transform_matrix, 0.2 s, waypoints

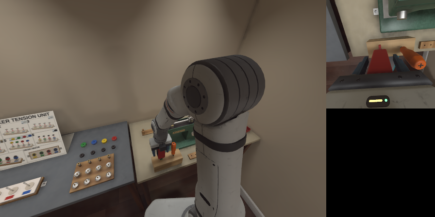R 382 145 156, 1 0 -100, 28 -96 0, 70. Base. Camera 10 147 767, 79 -3 -62, -4 -100 0
matrix: 0.959 0.282 0.005 0.382 0.282 -0.959 0.001 0.145 0.005 0.001 -1.000 0.156; gripper: 0.070
base: 0.000 0.000 0.000

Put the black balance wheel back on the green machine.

matrix: 0.957 0.291 0.008 0.382 0.290 -0.957 0.004 0.146 0.008 -0.001 -1.000 0.181
